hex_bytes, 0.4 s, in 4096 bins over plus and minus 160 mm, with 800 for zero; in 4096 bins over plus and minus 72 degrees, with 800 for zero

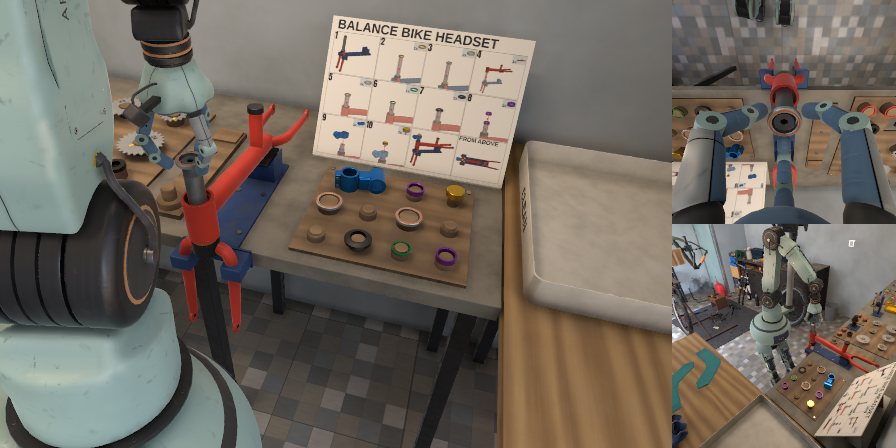R -200 397 596, 0 100 1, -70 0 71, 45, tips 0 -30 146, 26 16 146, -26 15 146. Base. Camera 598, 2 66 75, 100 -4 0

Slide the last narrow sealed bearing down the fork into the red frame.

7FF800760800800800ABD8007EE80180D7FF802800800800800800800
